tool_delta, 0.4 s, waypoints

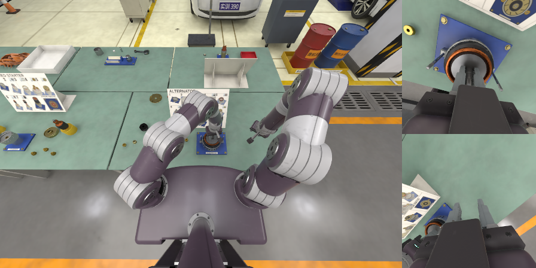R 327 698 387, 15 92 37, 81 10 -58, 41. L 77 816 408, -1 100 0, 99 1 17, 20. Base. Head 0 62. Camera 918, 0 88 47, 100 0 0

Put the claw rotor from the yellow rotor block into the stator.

R500500500500500500500 L500500504500499499514 B500500500 E500500
